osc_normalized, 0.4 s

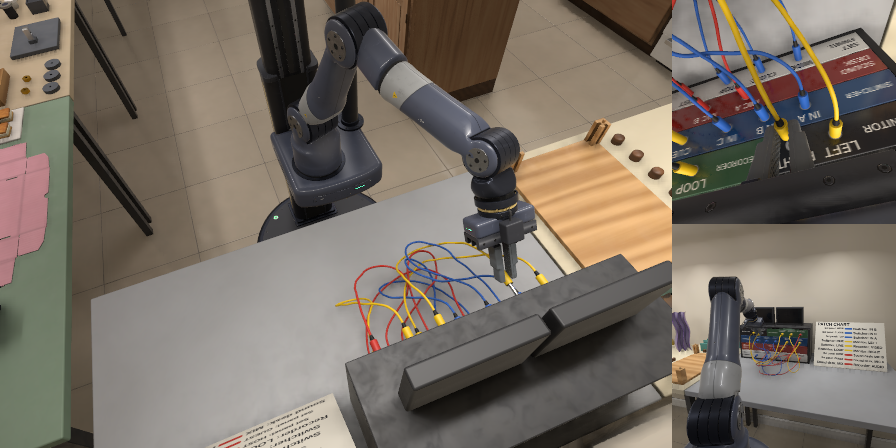R 687 161 210, 58 -1 -82, 2 100 0, 13. Base. Camera 927 -212 886, -56 16 -82, 36 93 -6

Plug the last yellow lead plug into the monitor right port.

[0.107, -0.006, 0.002, 0.000, 0.000, 0.000, 1.00, 0.000, 0.000, 0.000]
